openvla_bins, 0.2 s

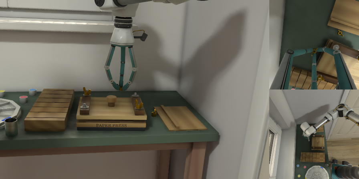R -49 -11 1046, -6 95 31, -5 30 -95, 11, tips 0 -12 199, 12 7 200, -9 5 200. Base. Camera 380, 5 -95 -30

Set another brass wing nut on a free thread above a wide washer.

117 118 102 127 119 125 0 128 128 128 128 128 128 128 128 128 128 128 128
